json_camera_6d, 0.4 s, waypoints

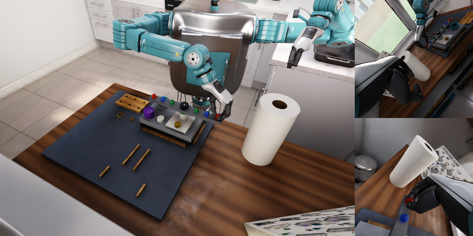R 147 -13 742, -2 73 69, 78 44 -44, 7, tips 14 34 124, 24 57 125, 6 56 126. L 418 -190 758, -2 73 69, 62 -53 58, 12, tips 17 -27 106, 18 -66 108, 7 -43 74. Base. Camera 650, 2 -73 -68
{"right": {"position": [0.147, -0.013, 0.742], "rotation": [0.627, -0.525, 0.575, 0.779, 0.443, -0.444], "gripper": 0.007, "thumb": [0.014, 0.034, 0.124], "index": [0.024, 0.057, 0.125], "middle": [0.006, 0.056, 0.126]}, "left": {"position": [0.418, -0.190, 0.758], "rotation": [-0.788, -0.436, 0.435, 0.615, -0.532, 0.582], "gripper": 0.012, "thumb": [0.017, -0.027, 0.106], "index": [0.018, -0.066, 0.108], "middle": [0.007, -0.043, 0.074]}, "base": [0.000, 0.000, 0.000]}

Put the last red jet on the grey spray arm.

{"right": {"position": [0.146, -0.006, 0.749], "rotation": [0.627, -0.525, 0.575, 0.778, 0.444, -0.444], "gripper": 0.000, "thumb": [0.014, 0.041, 0.122], "index": [0.023, 0.054, 0.124], "middle": [0.007, 0.054, 0.124]}, "left": {"position": [0.418, -0.190, 0.758], "rotation": [-0.788, -0.436, 0.435, 0.615, -0.532, 0.582], "gripper": 0.013, "thumb": [0.017, -0.027, 0.107], "index": [0.018, -0.066, 0.108], "middle": [0.007, -0.044, 0.074]}, "base": [0.000, 0.000, 0.000]}
